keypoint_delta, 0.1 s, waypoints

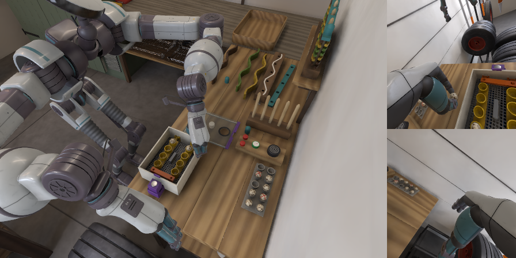R -116 596 171, -1 100 0, 90 1 -44, 119, tips 21 -14 152, 30 130 154, 6 130 155. L 1 736 486, 0 100 -1, -31 1 95, 7, tips 21 -38 153, 24 -76 155, 9 -55 82. Base. Camera 880, -1 78 63, 100 2 0

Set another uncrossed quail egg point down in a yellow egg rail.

R499501500502501500501499499t500500500i500500500m500500500 L451501531497501489493500503t501492498i501506498m500500500 B500500500
